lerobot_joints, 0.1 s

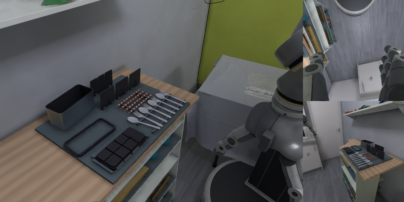R joints 0 27 2 117 -13 42 -97, 531 17 264, 0 0 -100, 0 100 0, 152, tips 0 -92 176, 30 90 178, 0 90 178, -30 90 178. Torso joints 875. Base. Camera 911 82 681, -55 -57 -60, -73 68 2
{"j1.pos": -0.2, "j2.pos": 26.6, "j3.pos": 2.2, "j4.pos": 117.4, "j5.pos": -12.7, "j6.pos": 41.9, "j7.pos": -97.2, "grip.pos": 100, "thumb_x.pos": 0.0, "thumb_y.pos": -92.4, "thumb_z.pos": 176.0, "index_x.pos": 30.3, "index_y.pos": 90.1, "index_z.pos": 178.2, "middle_x.pos": 0.0, "middle_y.pos": 90.1, "middle_z.pos": 178.2, "ring_x.pos": -30.3, "ring_y.pos": 90.1, "ring_z.pos": 178.2, "t1.pos": 875.4, "forward.pos": 0.0, "left.pos": 0.0, "turn_left.pos": 0.0}

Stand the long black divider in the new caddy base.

{"j1.pos": 0.0, "j2.pos": 26.9, "j3.pos": 2.3, "j4.pos": 117.1, "j5.pos": -12.6, "j6.pos": 42.0, "j7.pos": -97.5, "grip.pos": 100, "thumb_x.pos": 0.0, "thumb_y.pos": -92.3, "thumb_z.pos": 176.1, "index_x.pos": 30.3, "index_y.pos": 90.1, "index_z.pos": 178.2, "middle_x.pos": 0.0, "middle_y.pos": 90.1, "middle_z.pos": 178.2, "ring_x.pos": -30.3, "ring_y.pos": 90.1, "ring_z.pos": 178.2, "t1.pos": 875.4, "forward.pos": 3.0, "left.pos": 0.0, "turn_left.pos": 0.1}
